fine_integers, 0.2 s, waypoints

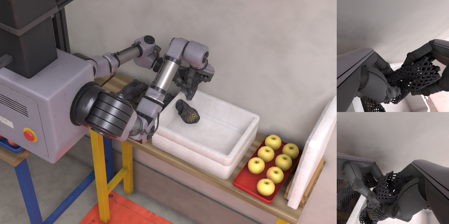R 604 -177 222, -12 21 -97, 98 -12 -15, 23, tips 15 23 124, 22 62 126, 5 61 126, -11 40 66, -27 37 59. L 607 -156 193, -52 -84 -18, -85 47 25, 3, tips 14 -36 124, 21 -55 125, 5 -54 125, -11 -40 64, -27 -38 58. Base. Camera -650 -794 1376, 63 36 -69, 53 -85 3
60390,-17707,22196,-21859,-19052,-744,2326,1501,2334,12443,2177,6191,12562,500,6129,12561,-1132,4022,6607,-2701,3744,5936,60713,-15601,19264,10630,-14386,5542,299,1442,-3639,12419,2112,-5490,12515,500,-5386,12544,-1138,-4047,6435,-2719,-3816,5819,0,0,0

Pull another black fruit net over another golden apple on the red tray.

60367,-17722,22265,-21783,-19168,-905,1015,1501,3433,12444,2141,5843,12565,500,5800,12559,-1155,4027,6571,-2658,3752,5944,60639,-15536,19284,10633,-14386,5540,76,1488,-3757,12448,2120,-5405,12486,500,-5266,12448,-1155,-4027,6262,-2721,-3819,5823,-9,1,1
